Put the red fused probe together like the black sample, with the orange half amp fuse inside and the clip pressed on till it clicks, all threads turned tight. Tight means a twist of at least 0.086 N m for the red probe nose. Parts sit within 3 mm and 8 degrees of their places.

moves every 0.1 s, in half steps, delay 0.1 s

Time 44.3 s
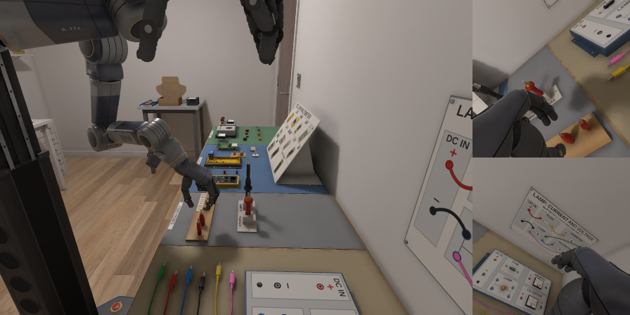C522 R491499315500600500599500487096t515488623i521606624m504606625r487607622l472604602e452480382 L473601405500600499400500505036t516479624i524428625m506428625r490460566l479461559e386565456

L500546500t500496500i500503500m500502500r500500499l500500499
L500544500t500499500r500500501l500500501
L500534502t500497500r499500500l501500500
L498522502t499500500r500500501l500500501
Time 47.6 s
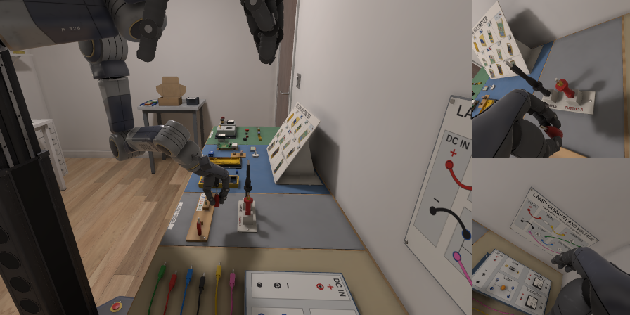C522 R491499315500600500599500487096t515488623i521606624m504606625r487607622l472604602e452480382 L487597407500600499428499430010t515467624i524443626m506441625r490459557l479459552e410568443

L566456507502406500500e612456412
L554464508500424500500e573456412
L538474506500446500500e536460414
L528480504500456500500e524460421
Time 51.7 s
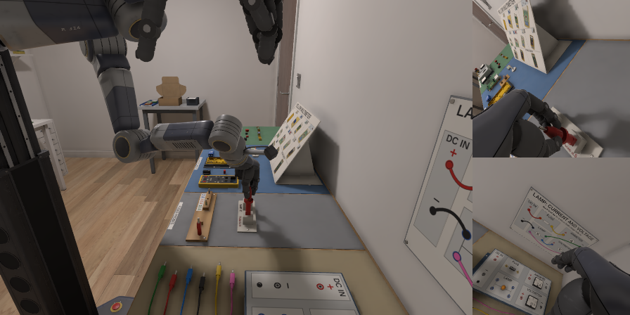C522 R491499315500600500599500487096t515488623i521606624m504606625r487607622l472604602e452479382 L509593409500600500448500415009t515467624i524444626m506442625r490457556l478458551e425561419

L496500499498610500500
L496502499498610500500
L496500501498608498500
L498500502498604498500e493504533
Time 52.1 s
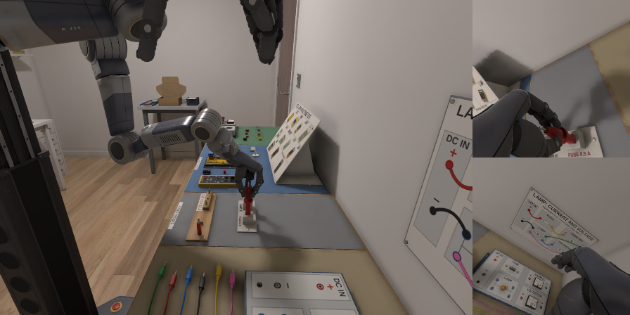C522 R491499315500600500599500487096t515488623i521606624m504606625r487607622l472604602e452479382 L508594409499600500402499481009t515467624i524444626m506442625r490457556l478458551e414566434

L498500502500604498500e516500530
L498502502500604500500
L498502502498606500500e557492509
L498500502498608500500
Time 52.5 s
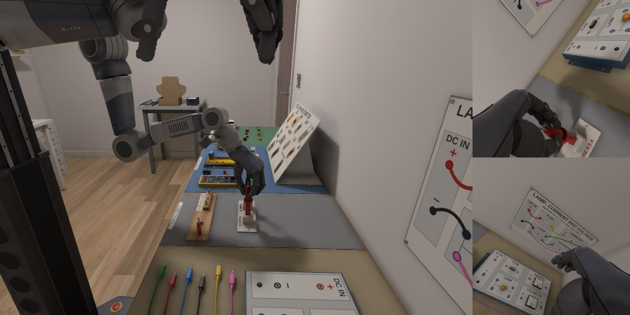C522 R491499315500600500599500487096t515488623i521606624m504606625r487607622l472604602e452479382 L508594409500600501417499555009t515467624i524444626m506442625r490457556l478458551e416567439

L497500503500610500500
L498500502500610502500
L497500503500610502500
L499500504500610500500
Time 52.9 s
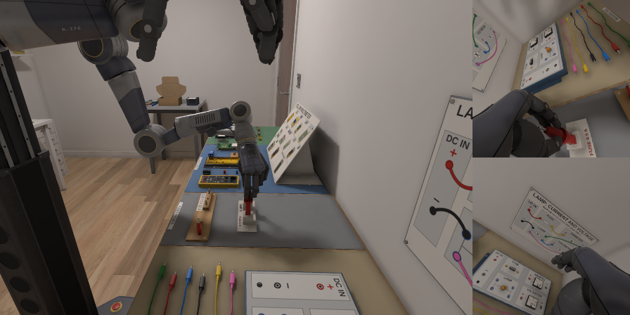C522 R491499315500600500599500487096t515488623i521606624m504606625r487607622l472604602e452479382 L508594409500600500483500599009t515467624i524444626m506442625r490457556l478458551e434562440

L500500502498608500500
L500500502500606500500
L498500502500592500500
L498500502500572500500
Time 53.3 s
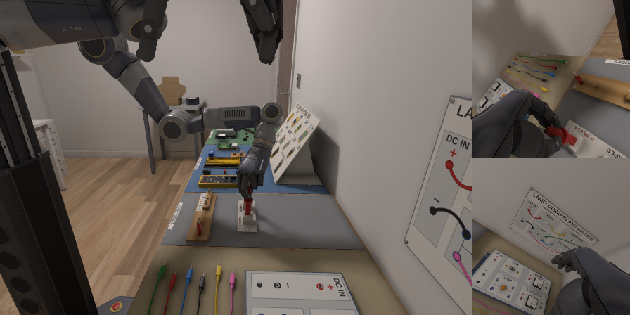C522 R491499315500600500599500487096t515488623i521606624m504606625r487607622l472604602e452479382 L508594410500600500560500580009t515467624i524444626m506442625r490457556l478458551e454550441

L498500502500542500500
hold
hold
L498500502500496500500t501492498i499505498m500504498
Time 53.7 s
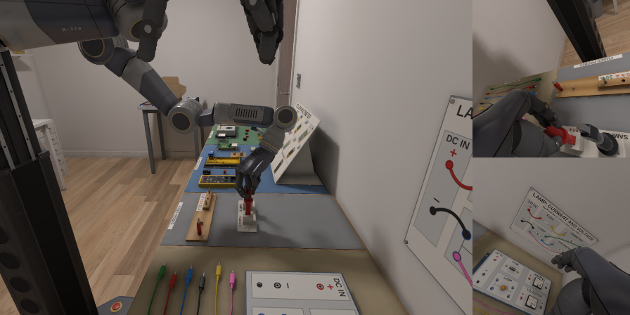C522 R491499315500600500599500487096t515488623i521606624m504606625r487607622l472604602e452479382 L508594410500600500584500554009t515467624i524444626m506442625r490457556l478458551e460543440

L498500500500492500500t500497499i500502499m500502499
L498500500500476498500t500501500i500499500m500499500
L498500500500456498500t500502500i500498500m500498500
L498500500498426500500t500503500i500496500m500497500
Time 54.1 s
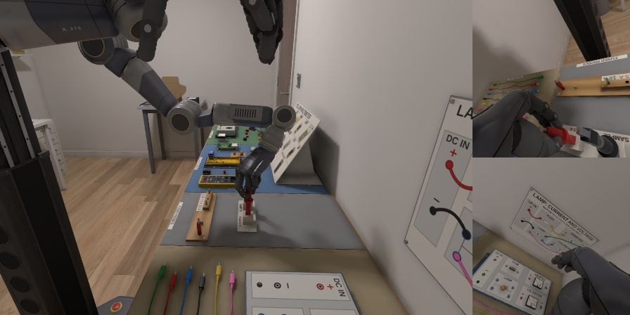C522 R491499315500600500599500487096t515488623i521606624m504606625r487607622l472604602e452479382 L508594410500600500579500561011t514468624i524444625m506441625r490457556l478458551e459545440

L498500500498400500500t500504500i500495500m500496500
L496500499500386500500t500503500i500496500
L496498499500384500500t501500500i500495500r500501502l500501501
L496498499500384500500t501499500m500499500r500502504l501502503
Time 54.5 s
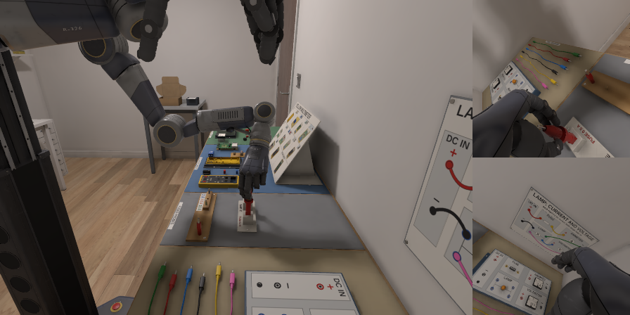C522 R491499315500600500599500487096t515488623i521606624m504606625r487607622l472604602e452479382 L508594410500600500522500598019t514472624i524439625m506437625r490457556l478458551e444557442

L498498500500386500500r500501503l501502505
L498498500500390500500r500501506l500500504
L498498500500392500500m500499500l500500502
L498498498500396500500r500501505l500500502
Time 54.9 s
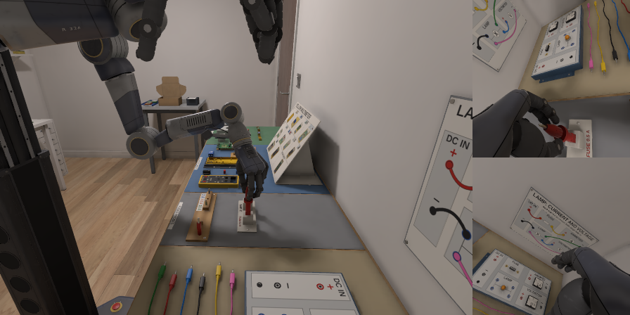C522 R491499315500600500599500487096t515488623i521606624m504606625r487607622l472604602e452479382 L508594410500600500441500581021t515471624i524435625m506436625r490459561l479460556e423566441

L499498496500398500500r500500502e456504484
L499498496500398500500r500500502l500500502e472500467
L497498495500398500500
L497500495500394500500e515494458
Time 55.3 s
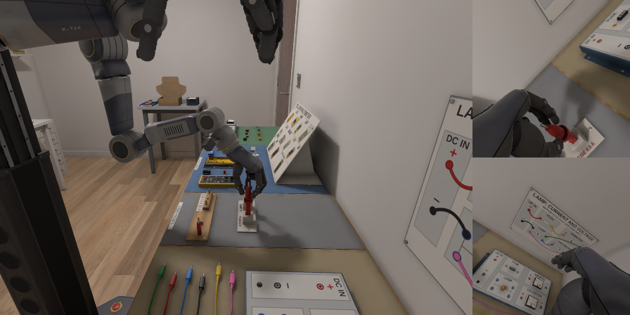C522 R491499315500600500599500487096t515488623i521606624m504606625r487607622l472604602e452479382 L508594410500600500401500516021t515471624i524435625m506435625r490460565l478460558e412567438

L498500498502388500500l501500501
L498500498502384502500
L500500498500382502500l500501501
L498500498500382502500
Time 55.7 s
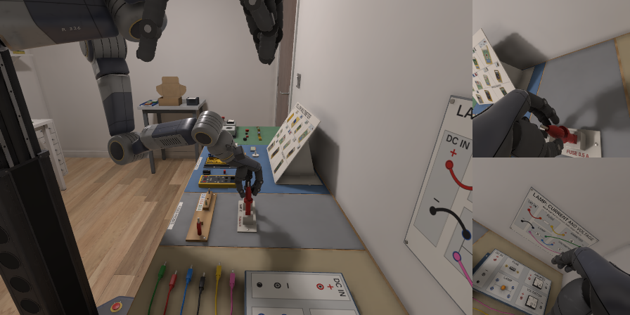C522 R491499315500600500599500487096t515488623i521606624m504606625r487607622l472604602e452479382 L508594410500600499421500439021t515471624i524435625m506435625r490460566l479460559e418564427

L498498498502384502500
L498496498502392502500
L498496498502412500500l501500500
L496498499500438500500
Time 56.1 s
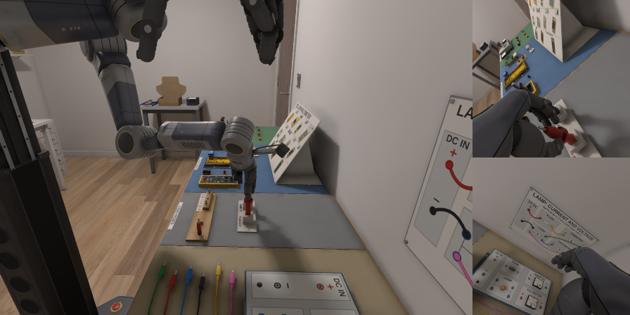C522 R491499315500600500599500487096t515488623i521606624m504606625r487607622l472604602e452479382 L509594409500600500494500400021t515471624i524435625m506435625r490460566l478461560e434553410

L498498502500470500500
L498498502
hold
hold
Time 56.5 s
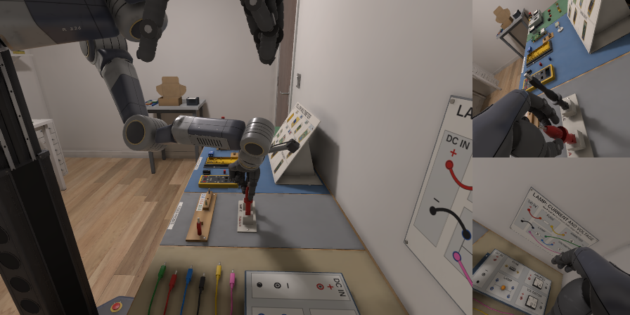C522 R491499315500600500599500487096t515488623i521606624m504606625r487607622l472604602e452479382 L509594409500600500522500403021t515471624i524435625m506435625r490460566l479461560e440547407

Lt500495500i500505500m500504500
L498500502500506500500
L498498502500516500500m500504500
L498498500498526500500t500497499i499502499m500501499
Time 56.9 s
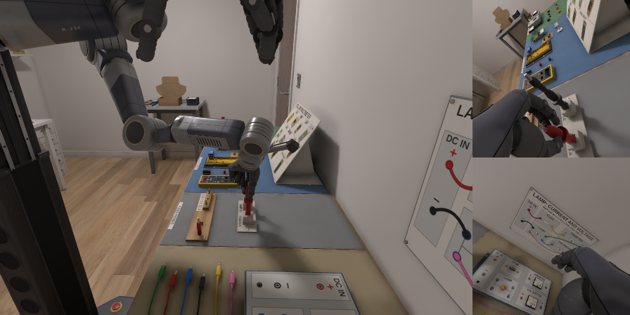C522 R491499315500600500599500487096t515488623i521606624m504606625r487607622l472604602e452479382 L509594409500600500521500402015t515468624i524439625m506438625r490460566l479461560e440548407

L498500500498546500500t501493498i499504499m500503499r500500498l500500498
L498498502500566500500t501489497i499505499m500504499r500500497
L496498501500588500500i499505499m500504499r500500497l501500497
L496500501500602500500t500491497i499505498r500500497
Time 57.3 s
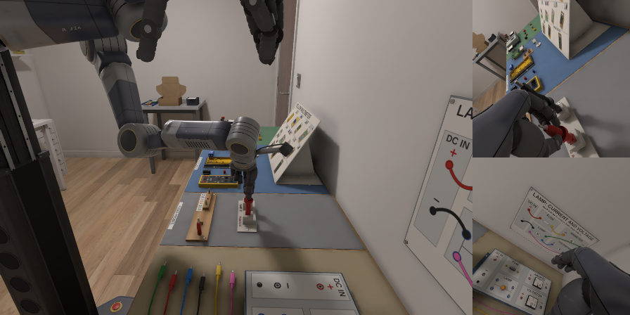C522 R491499315500600500599500487096t515488623i521606624m504606625r487607622l472604602e452479382 L509594409500600500487500401010t516465624i524440625m506440625r490460564l479461558e433554412

L498500502500610500500i499506498m500505498r500500497l501499497
L498500502500610500500t499493498i499505499m500504499r500500497
L498500502500610498500r500500497l500500498
L498500502500610498500r500500497l500500498
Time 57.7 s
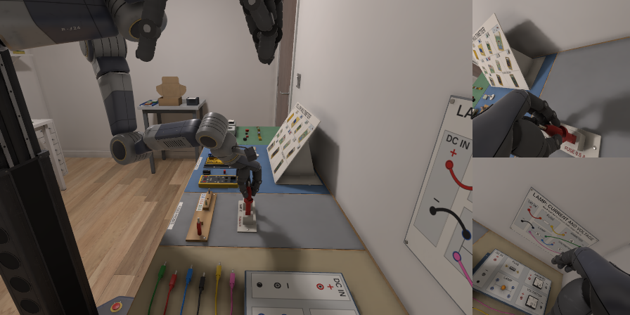C522 R491499315500600500599500487096t515488623i521606624m504606625r487607622l472604602e452479382 L508594409499600500420499440009t516465624i524441625m506440625r490460561l479460555e419564427

L498500502500608500500t499493498i500503499m500502499l500500498
L498500502498606500500t499496499i500501499m500501499r499499498l500499499e493504533
L500500502498604500500t499498499r499498500e514500530
L500500502498604500500t499499500i500501500m500501500r500499501l500500501e538496525
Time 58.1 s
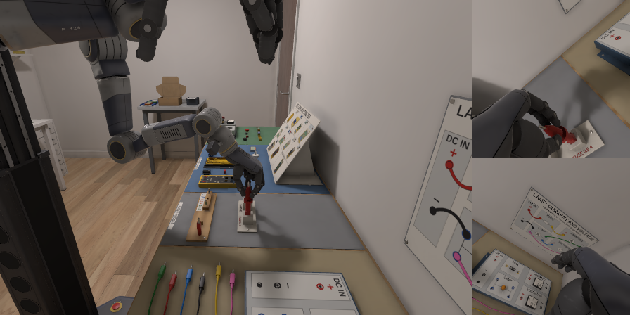C522 R491499315500600500599500487096t515488623i521606624m504606625r487607622l472604602e452479382 L508594409500600500401500517010t515465624i524441625m506440625r490460558l479460552e412567438

L500500502500608500500t499497499r500500502l500500502
L500500502500610500500t500492498i499503499m500503499r500500501l500500501
L500500502498610500500t499494498i499502499m500502499r500499499l500499500
L500500502498610500500t499496499m500501499r500499499
